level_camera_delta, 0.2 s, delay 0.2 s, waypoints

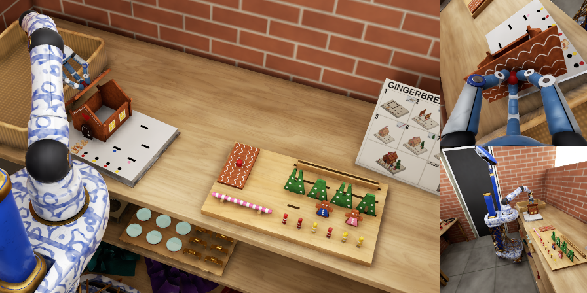R -416 1247 1487, 62 71 -34, -78 61 -14, 14, tips 0 -16 146, 12 7 146, -14 7 147. Base. Camera 2216, 2 72 70, 100 -3 0

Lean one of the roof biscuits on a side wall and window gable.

R501502496500500501486t500512494i489492493m512490492 B500500500
